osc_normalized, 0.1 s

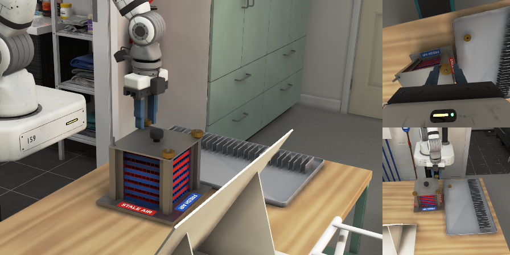R 446 61 157, -1 0 -100, 10 99 -1, 35. Base. Camera 1181 -1059 643, -45 82 -35, 87 49 3

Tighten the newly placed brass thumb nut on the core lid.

[0.000, 0.000, 0.000, 0.000, 0.000, 0.000, 0.36, 0.000, 0.000, 0.000]
